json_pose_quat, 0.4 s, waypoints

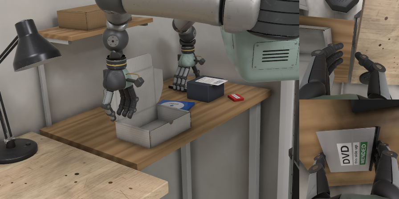R 172 -876 17, 0 0 -100, 69 72 0, 126, tips 0 -73 146, 23 73 147, 0 73 147, -23 73 147. L 433 -193 140, 4 -2 -100, 65 76 1, 30, tips 0 24 145, 23 -23 146, 0 -24 147, -23 -23 147. Base. Camera 300 1105 616, 3 -95 -32, -100 -1 -6
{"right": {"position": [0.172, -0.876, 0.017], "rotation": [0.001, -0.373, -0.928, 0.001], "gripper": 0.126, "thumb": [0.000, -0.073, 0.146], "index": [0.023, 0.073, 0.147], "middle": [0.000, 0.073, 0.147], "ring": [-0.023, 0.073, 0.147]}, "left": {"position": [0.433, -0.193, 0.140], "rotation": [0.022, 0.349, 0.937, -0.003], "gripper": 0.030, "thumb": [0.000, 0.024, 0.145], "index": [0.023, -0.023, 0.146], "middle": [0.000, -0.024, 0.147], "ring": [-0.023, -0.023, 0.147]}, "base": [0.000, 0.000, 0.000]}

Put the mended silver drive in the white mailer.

{"right": {"position": [0.172, -0.861, 0.106], "gripper": 0.114, "thumb": [0.000, -0.049, 0.152], "index": [0.023, 0.062, 0.151], "middle": [0.000, 0.062, 0.151], "ring": [-0.023, 0.061, 0.151]}}
